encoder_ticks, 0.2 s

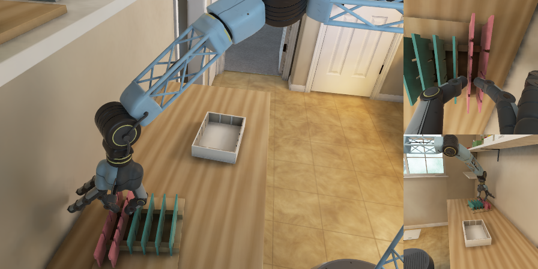R joints 24 85 48 65 111 -50 -145, 912 -1 95, 11 0 -99, 99 -1 11, 13, tips 0 -19 176, 30 122 159, 0 17 178, -30 122 159. Torso joints 806. Base. Camera 689 547 757, 1 -80 -60, -100 -3 2
2319,3020,2597,2791,3310,1477,397,13,0,-19,176,30,122,159,0,17,178,-30,122,159,806,0,0,2048

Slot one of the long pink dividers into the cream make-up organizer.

2316,3032,2595,2781,3305,1483,396,12,0,-19,176,30,126,156,0,17,178,-30,126,156,806,0,0,2048
